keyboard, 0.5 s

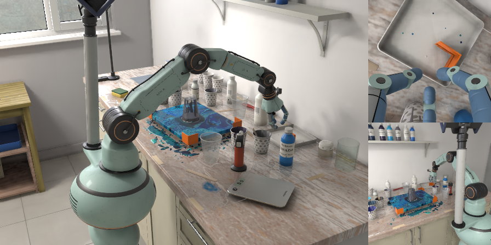R 405 782 1712, 31 93 18, 43 3 -90, 25, tips 0 -20 146, 18 10 147, -18 10 147. Base. Camera 1800, -1 41 91, 100 2 0

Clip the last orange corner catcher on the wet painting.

> d56 f17 s26 k1 e2 l1
